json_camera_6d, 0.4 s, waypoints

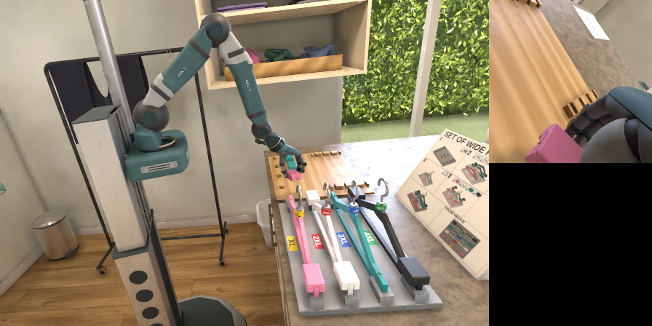R 194 41 1096, 14 94 30, 94 -22 25, 38, tips 15 19 124, 21 72 125, 4 73 125. Base. Camera 603, -10 -91 -39
{"arm": {"position": [0.194, 0.041, 1.096], "rotation": [-0.299, -0.248, 0.921, 0.944, -0.220, 0.247], "gripper": 0.038, "thumb": [0.015, 0.019, 0.124], "index": [0.021, 0.072, 0.125], "middle": [0.004, 0.073, 0.125]}, "base": [0.000, 0.000, 0.000]}

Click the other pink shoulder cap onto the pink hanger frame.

{"arm": {"position": [0.174, 0.088, 1.005], "rotation": [-0.017, -0.347, 0.938, 0.994, -0.104, -0.021], "gripper": 0.023, "thumb": [0.015, 0.026, 0.124], "index": [0.021, 0.067, 0.125], "middle": [0.004, 0.071, 0.125]}, "base": [0.000, 0.000, 0.000]}
